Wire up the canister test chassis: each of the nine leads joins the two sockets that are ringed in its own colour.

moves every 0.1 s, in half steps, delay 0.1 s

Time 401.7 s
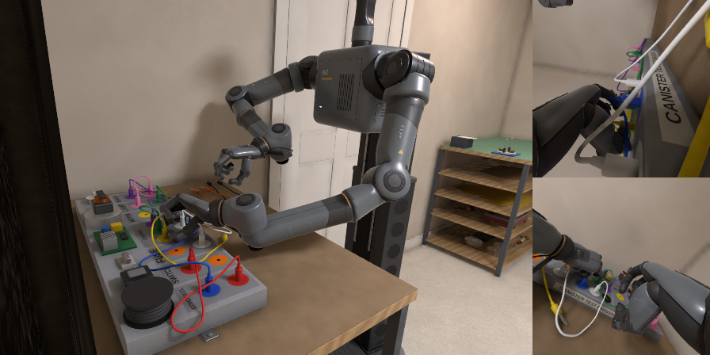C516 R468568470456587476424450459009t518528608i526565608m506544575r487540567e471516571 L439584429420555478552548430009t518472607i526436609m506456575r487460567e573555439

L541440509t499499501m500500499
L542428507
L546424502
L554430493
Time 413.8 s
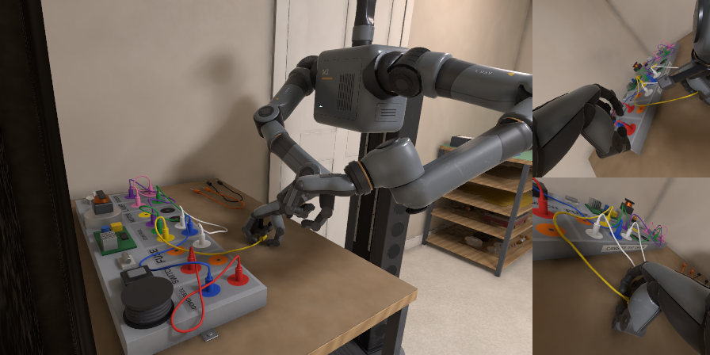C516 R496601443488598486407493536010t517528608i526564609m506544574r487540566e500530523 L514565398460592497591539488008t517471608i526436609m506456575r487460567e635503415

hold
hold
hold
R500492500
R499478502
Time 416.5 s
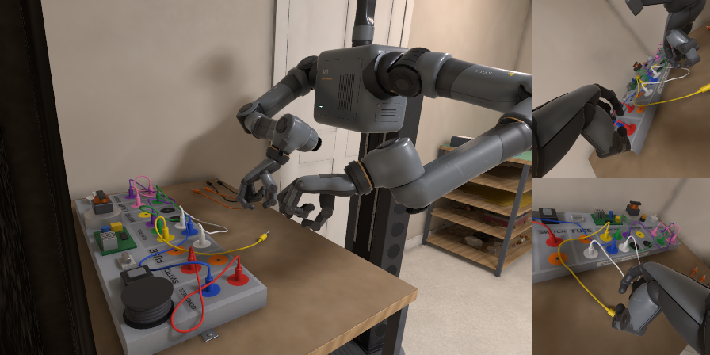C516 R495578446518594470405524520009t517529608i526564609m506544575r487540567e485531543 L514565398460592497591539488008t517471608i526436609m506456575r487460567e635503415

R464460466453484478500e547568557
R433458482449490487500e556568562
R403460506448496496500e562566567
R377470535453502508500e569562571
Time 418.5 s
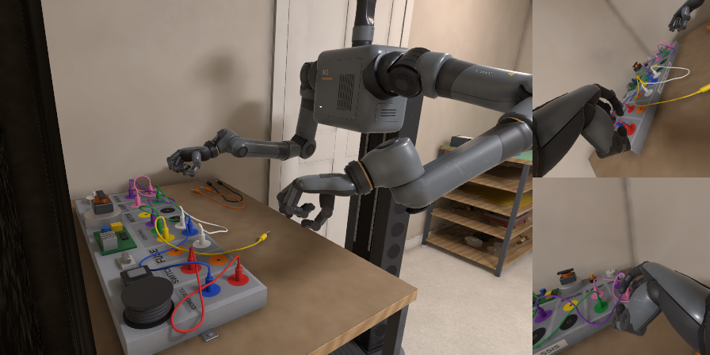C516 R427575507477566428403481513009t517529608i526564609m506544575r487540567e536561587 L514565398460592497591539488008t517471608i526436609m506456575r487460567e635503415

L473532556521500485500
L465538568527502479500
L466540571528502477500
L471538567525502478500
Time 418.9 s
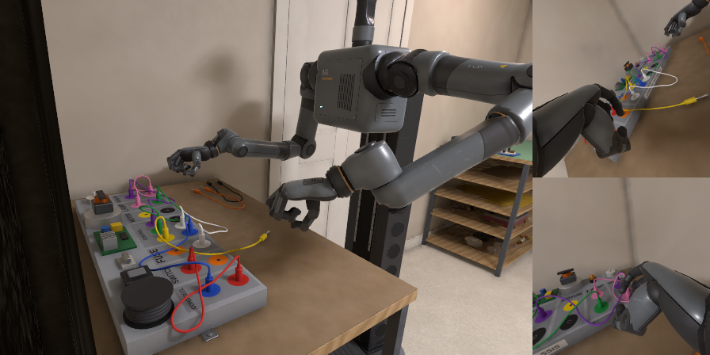C516 R427574507477566429403481513009t517529608i526564609m506544575r487540567e536561587 L509572410472595511595529492008t517471608i526436609m506456575r487460567e627498408

Re499500502 L474534561521500478500e431486467
L476532558518500478500e429492470
L476532558518502478500
L475534555518502478500
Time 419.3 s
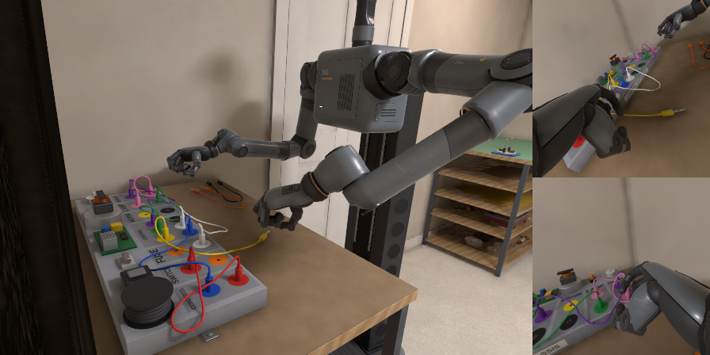C516 R427574507477566429403481513009t517529608i526564609m506544575r487540567e536561587 L504580423487596526599514495008t517471608i526436609m506456575r487460567e612494401

L471538562518502474500
L471540567518502471500
L474540561514500473500
L478536550510500480500
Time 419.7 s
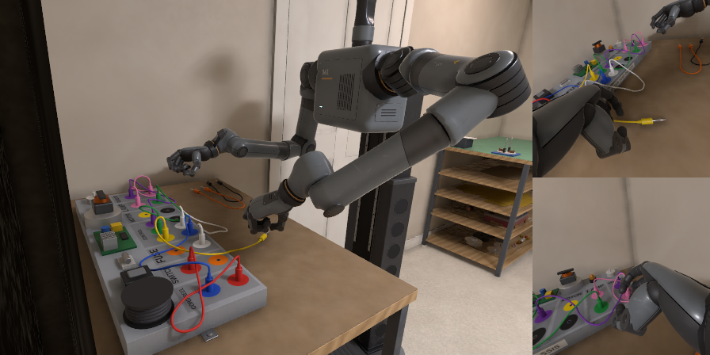C516 R427575507477566429403481513009t517529608i526564609m506544575r487540567e536561587 L500588437506592538600496494008t517471608i526436609m506456575r487460567e595497397

L487522532506500490500
L498510518
L500502507
hold
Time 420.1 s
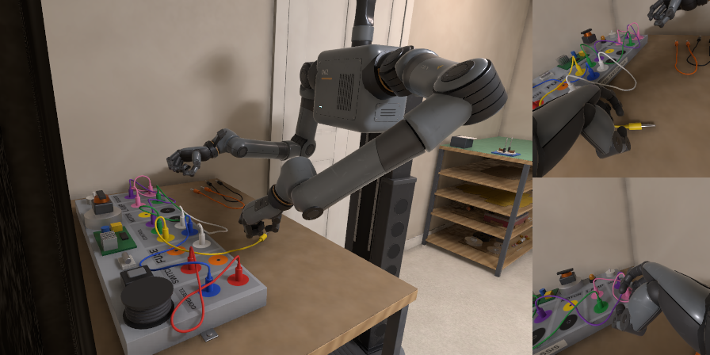C516 R427575507477566428403481513009t517529608i526564609m506544575r487540567e536561587 L498592443513590541599489494008t517471608i526436609m506456575r487460567e586500397

hold
hold
L501514510
L502526520
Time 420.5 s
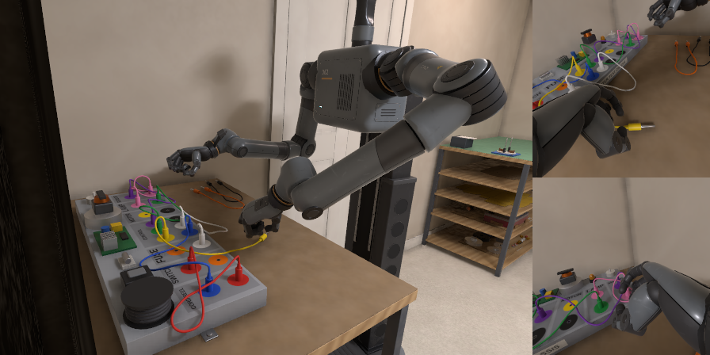C516 R427575507477566428403481513009t517529608i526564609m506544575r487540567e536561587 L497592444512590541599489494008t517471608i526436609m506456575r487460567e586500397

L501530522
L498526515
L500526507
L501524506
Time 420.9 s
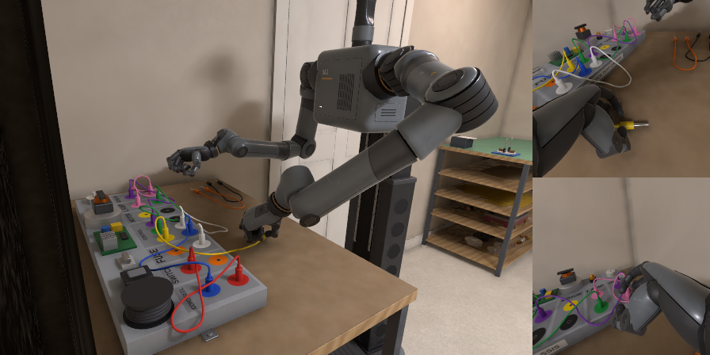C516 R427575507477566428403481513009t517529608i526564609m506544575r487540567e536561587 L498599448513590541599489494008t517471608i526436609m506456575r487460567e583504397

L500518500
L500514500
L500508500
L502506501
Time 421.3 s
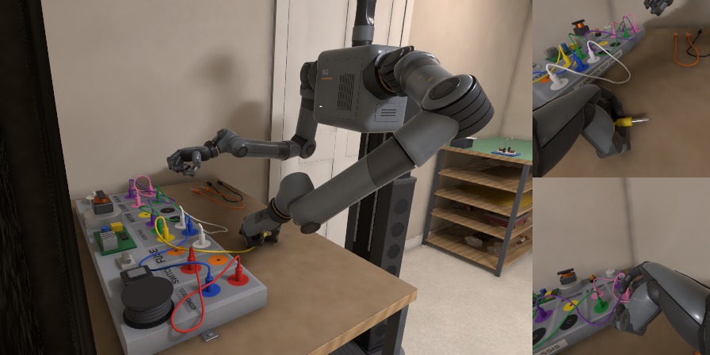C516 R427574507477566428403481513009t517529608i526564609m506544575r487540567e536561587 L498602448512590541599489494008t517471608i526436609m506456575r487460567e583507398

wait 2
Lt500496500i500504500
hold
Li500504500
Li500504500
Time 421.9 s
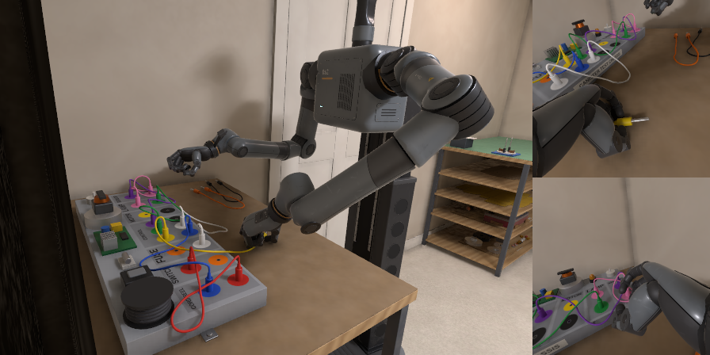C516 R427574507477566428403481513009t517529608i526564609m506544575r487540567e536561587 L498602448512590541599489494005t518469607i525439608m506456575r487460567e583507398

Li500504501
Lt499503500i500500501
Lt500495498i499506497m500500499r500500499
Lt501487495i499512493m500500497r500500497
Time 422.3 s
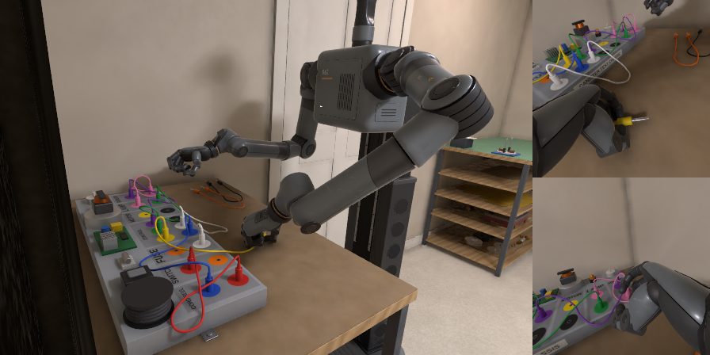C516 R427574508477566428403481513009t517529608i526564609m506544575r487540567e536561587 L497602448512590541599489494003t518469607i525442609m506456575r487460567e583507398

Lt503482492i499516490
Lm500500497r500500497
Lt503483493m500500497r500500497
Lm500500497r500500497
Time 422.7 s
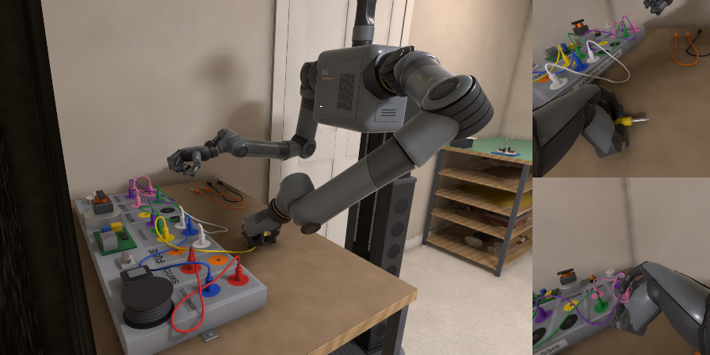C516 R427574508477566428403481513009t517529608i526564609m506544575r487540567e536561587 L498602448512590541599489494000t517467606i525444607m506456572r487460564e583507398

Li499515491m500500497r500500497
Lm500500497r500500497
L499498497
L499490497t503483492m500500497r500499497
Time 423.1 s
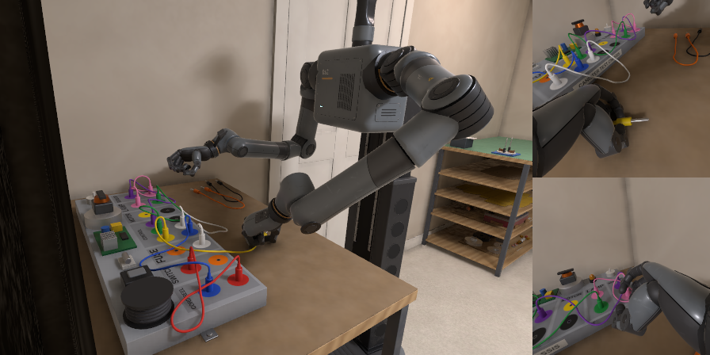C516 R427574508477566428403481513009t517529608i526564609m506544575r487540567e536561587 L498602448512590541599489494000t517466606i525444608m506456568r487460560e583507398

L500476500t503484493i499514492m500500497
L501464503t503489495i499511494m500500497r500499498
L500462500t503492497i499508496m500499498r500499498
L500470500
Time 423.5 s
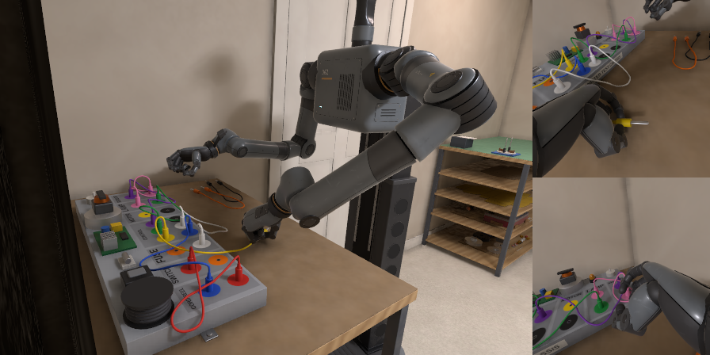C516 R427575507477566428403481513009t517529608i526564609m506544575r487540567e536561587 L498598448512590541599489494000t515466607i525444608m506456564r487459557e583503397

L500480500r500499499
Lr500499500
hold
hold
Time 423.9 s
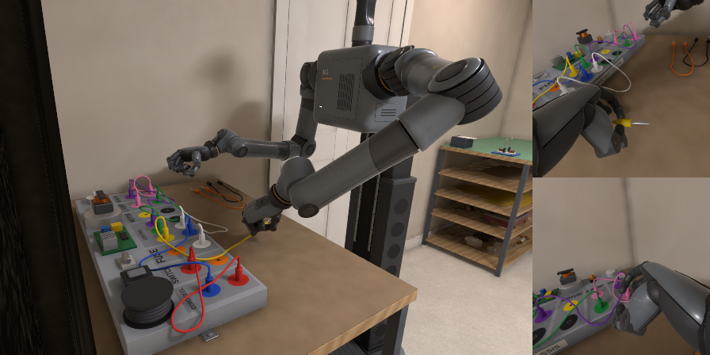C516 R427575507477566428403481513009t517529608i526564609m506544575r487540567e536561587 L498593448512590541599489494000t515466607i525444609m506455563r486457556e584500397

L492482498503512511500
L485464493504522521500
L485454491503526525500t503491496i499509495
L483452490504526528500t504489495i499511494
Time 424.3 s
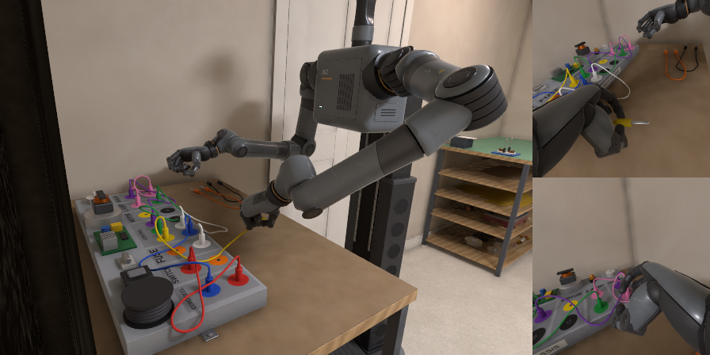C516 R427575507477566428403481513009t517529608i526564609m506544575r487540567e536561587 L496588447508591542599499483000t515466607i525444609m506455563r486457556e587503397

L480446487501522529500t504487494i499512493
L477438488497518531500t504485493i499514491
L474430489496518533500t504486494i499513492
L471426487496516533500t504485493i499514492
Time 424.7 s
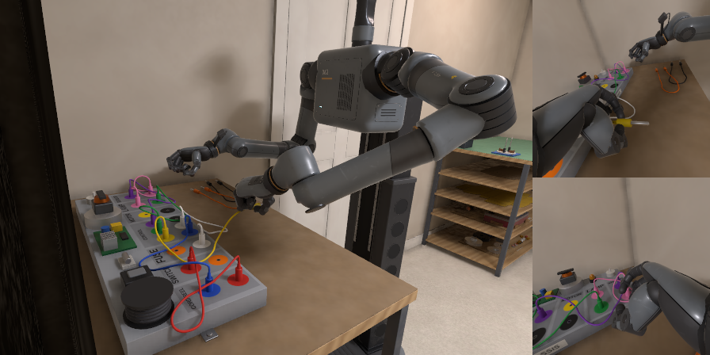C516 R427575507477566428403481513009t517529608i526564609m506544575r487540567e536561587 L490576445494591541593520468000t515466607i525444609m506455563r486457556e594506398

L466426483493512534500t505484492i499515490
L459428482492512535500t505485493i499514491
L450434478492510532500t506484492i499515490
L439440477492506532500t505486493i499513491
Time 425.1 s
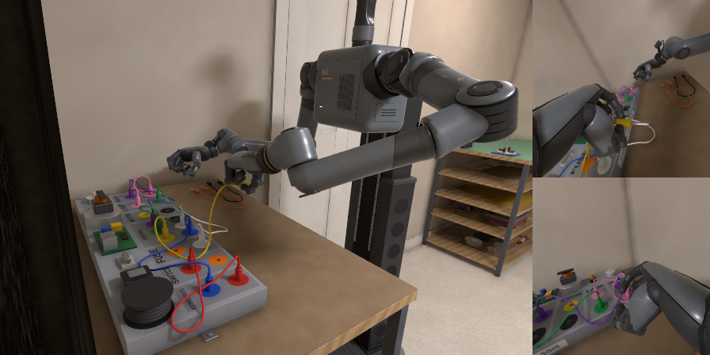C516 R427574507477566428403481513009t517529608i526564609m506544575r487540567e536561587 L483562442478589539583538459000t514466607i525444609m506455563r486457556e596508399

L430448476489504533500t505487494i499513492
L426458475488502530500t504489495i499510494
L422464473487500529500t505487494i499512493
L421470472487500529500t504488495i499511494e446542516
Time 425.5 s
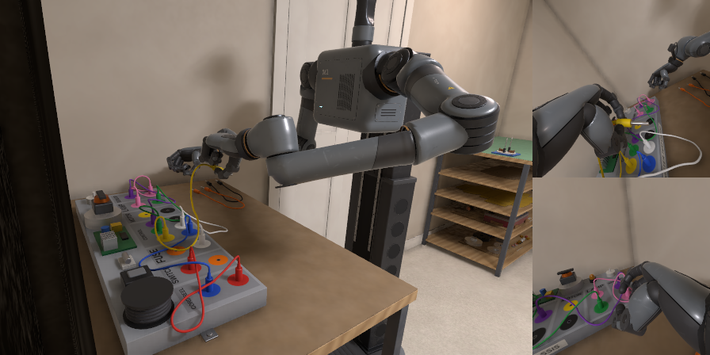C516 R427574507477566428403481513009t517529608i526564609m506544575r487540567e536561587 L466549436456584533569555452000t515466607i525444609m506455563r486457556e590514400

L420472474485498528500t504487494i499512492e442540518
L420472474484496526500t505485493i499514491
L419470476484494526500t505484492i499515490
L418472477484494523500t506482491i499517489
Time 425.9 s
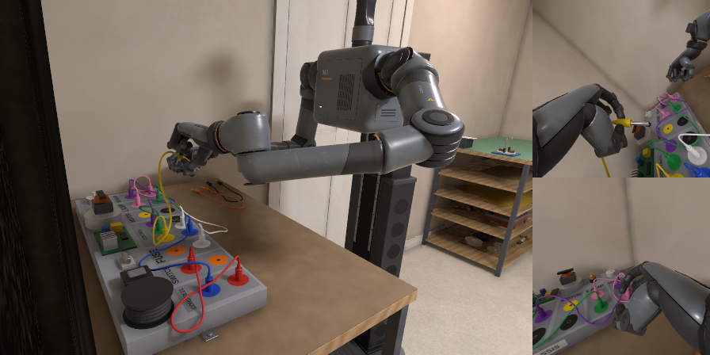C516 R427575507477566428403481513009t517529608i526564609m506544575r487540567e536561587 L450544431442577525558561447000t515466607i525444609m506455563r486457556e577522404

L417478486482494522500
L416484495480492521500
L417494512480492521500
L421502529481492519500
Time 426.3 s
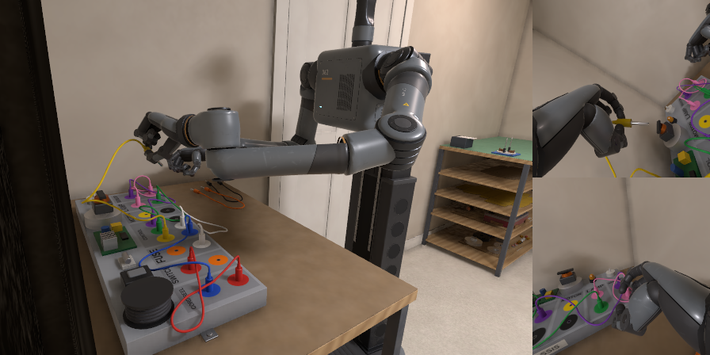C516 R427575507477566429403481513009t517529608i526564609m506544575r487540567e536561587 L429538427427568511549563440000t515465607i525445609m506455563r486457556e563525409

L427514546480490518500
L435522556478490517500
L444530564477490514500
L454536568477490514500
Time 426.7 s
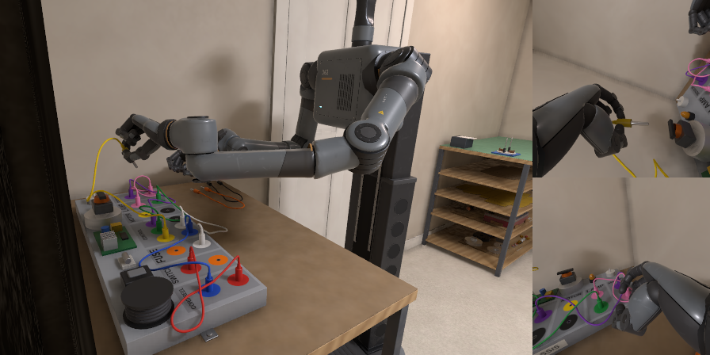C516 R427575507477566429403481513009t517529608i526564609m506544575r487540567e536561587 L413541437419558498545560434000t515465607i525445609m506455563r486457556e550530420

L469544570477492514500
L485554570477492511500
L502562565475492510500t505484492i499515490
L515566556476492509500t504488495i499511493m500499499
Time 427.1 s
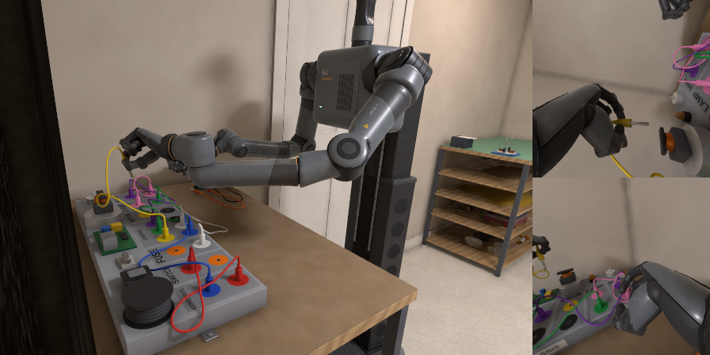C516 R427575508477566428403481513009t517529608i526564609m506544575r487540567e536561587 L407551452414548483544552427000t515465607i525445609m506455563r486457556e545539434

L518570547478492510500t504492497i499508495
L516568536479494508500
L513566525483498504500
L507552511491500504500m500501501
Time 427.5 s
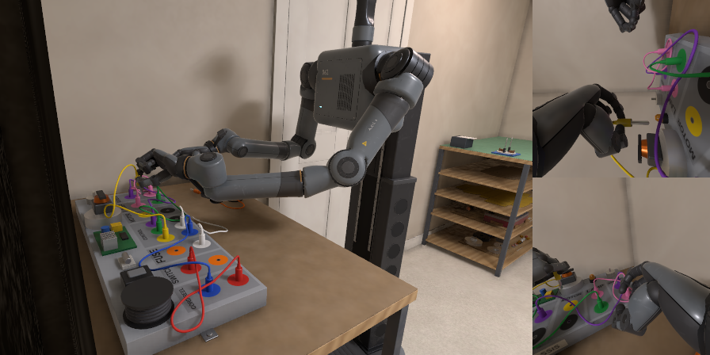C516 R427574508477566428403481513009t517529608i526564609m506544575r487540567e536561587 L411565461412539472544543421000t515466608i525444609m506454562r486457556e550550452

L504532505495500504500
L502516504
L500504500500500500500
hold
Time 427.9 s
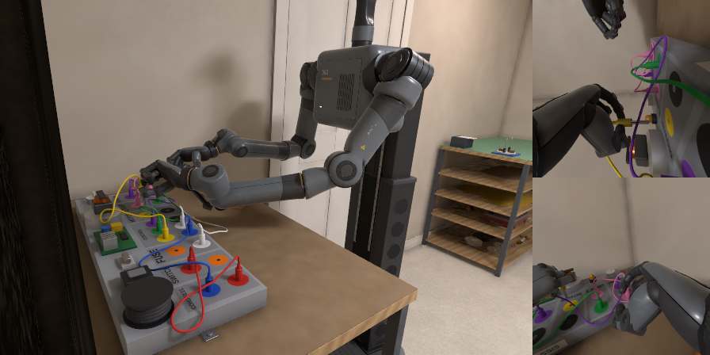C516 R427575507477566428403481513009t517529608i526564609m506544575r487540567e536561587 L412571462411536471543542420000t516466608i525444609m506455563r486457556e550553460

L500498500
hold
hold
L502514501
L501526503
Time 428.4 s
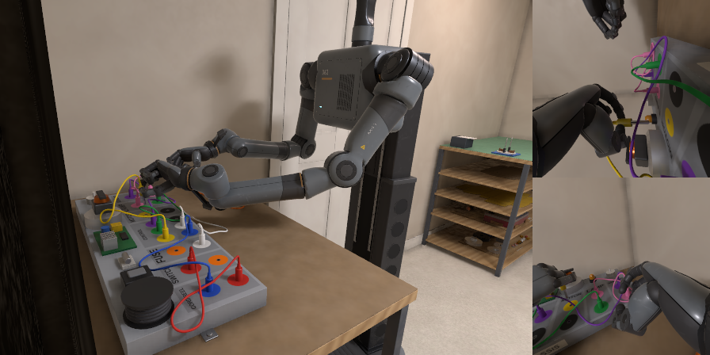C516 R427575507477566428403481513009t517529608i526564609m506544575r487540567e536561587 L412571461411537471543542420000t516466608i525444609m506455563r486457556e550552460

L501528503
L499522502e495498504
hold
L500506500
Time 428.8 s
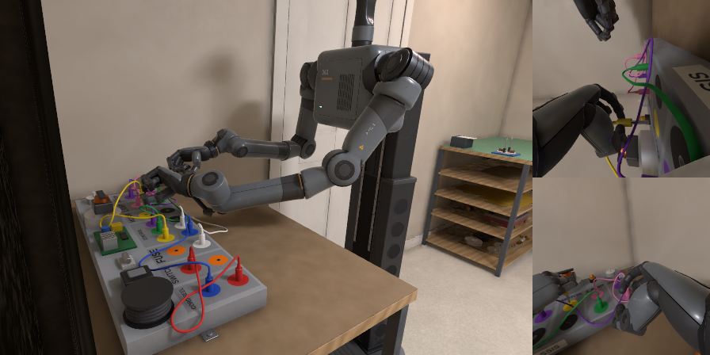C516 R427575508477566428403481513009t517529608i526564609m506544575r487540567e536561587 L411576462411537472543542420000t516466608i525444609m506455563r486457556e549552463

hold
hold
hold
L501500498
L501502498
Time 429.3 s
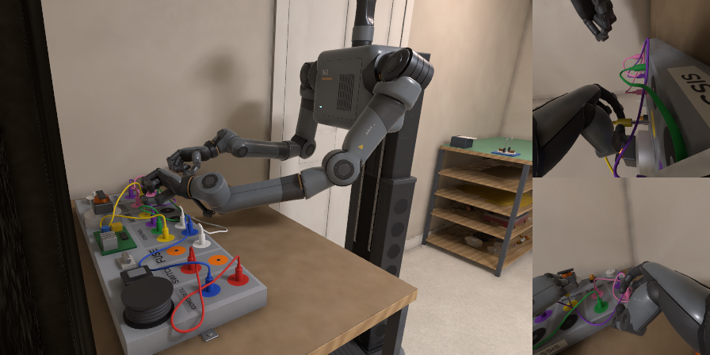C516 R427575508477566428403481513009t517529608i526564609m506544575r487540567e536561587 L411577462411537471543542420000t516466608i525444609m506455563r486457556e549552462

L500506500e500500496
L500510500e500500496
L500512500e498498499
L502512501e499498502
